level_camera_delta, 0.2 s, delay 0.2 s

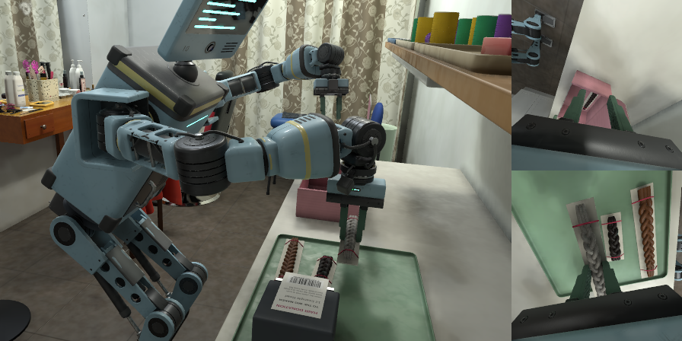R 214 396 819, 1 100 -1, -97 1 26, 22. L 265 267 1454, 4 94 -33, 100 -3 3, 40. Base. Camera 484, 1 31 95, 100 -4 0

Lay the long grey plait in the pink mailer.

R468470587500499501495 L500500500 B500500500
